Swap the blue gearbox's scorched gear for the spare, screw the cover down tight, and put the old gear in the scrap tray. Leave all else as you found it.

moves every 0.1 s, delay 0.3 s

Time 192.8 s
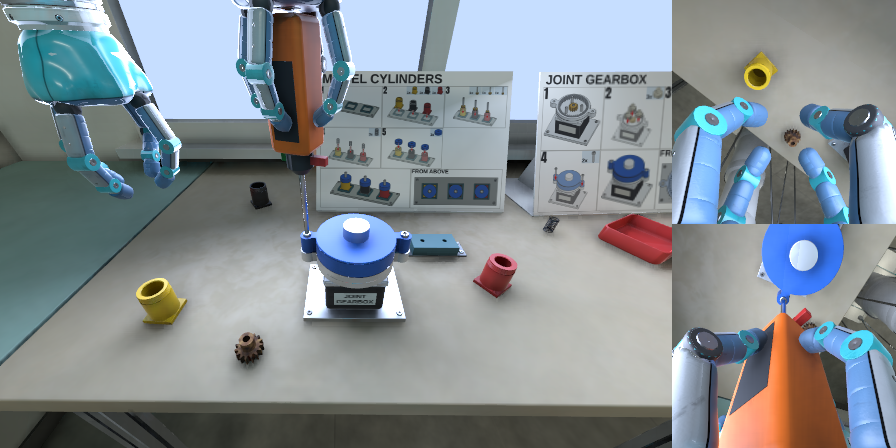C534 R491511315500600500461500408036t500476622i524500622m500524623r475500623e561464296 L447528316500600500500500600032t500523623i523500623m500477623r476500623e383462283 E500535

R530479495500505500500e531489500 Lt500500501i500500501m500499501r500500501
R545490494500508500500e544496500 Lt500496499i493500498m500506498r506500498
R553496492500509500500e552500497 Lt500504501i505500502m500494502r496500502
R554497491500509500500e554501493 Lt500503501r496500502
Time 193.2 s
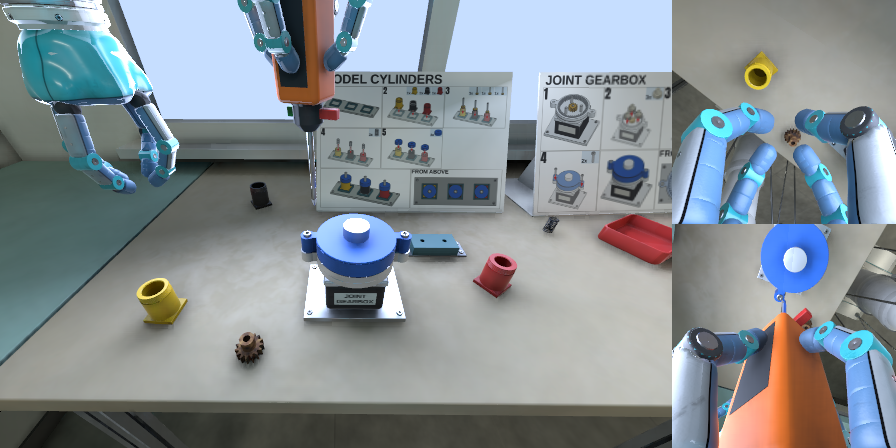C534 R498499314500600500458500409036t500476622i523500622m500524623r475500623e567457296 L447528316500600500500500600020t500518622i517500621m500484621r483500621e384462283 E500535

R554498491499509500500e553502489
R554498491499509500500
R555498491500509499500
R555497492500509499500
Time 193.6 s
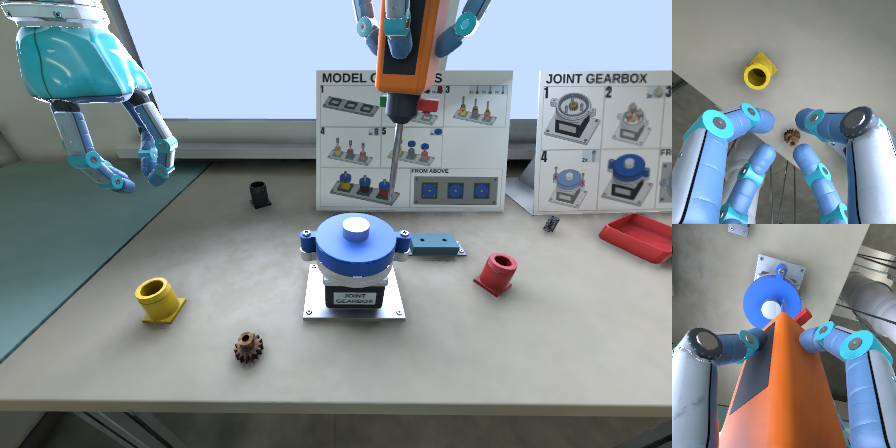C534 R521498311500600500446500416036t500476622i523500622m500524623r475500623e591458293 L447527316500600500500500600028t500521623i520500623m500480622r480500623e383461283 E500535

R555497492500509500500
R555498491499509500500
R555498491499509499500
R554498492500509499500
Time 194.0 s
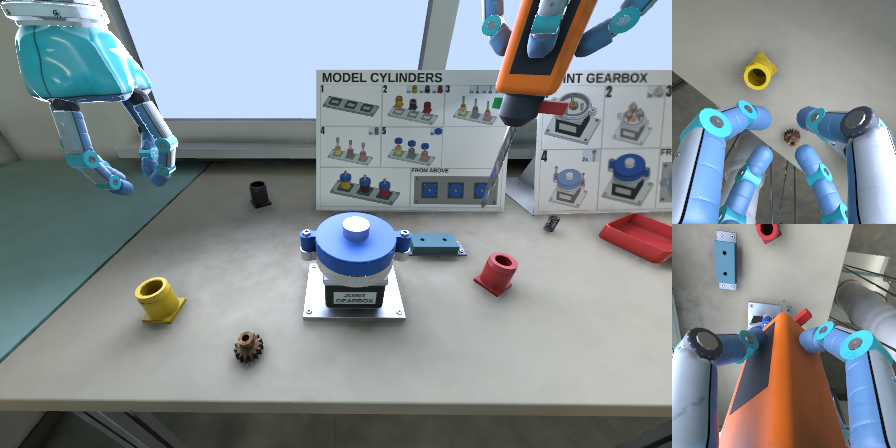C534 R545498307500600501434500425036t500476622i523500622m500524623r475500623e613458283 L447527316500600500500500600030t500522623i521500623m500478623r479500623e383461283 E500535

R554498491500509500500e537493458
R555497491500509500500e533490455
R555497491500509499500
R555498492500509499500 L501500498
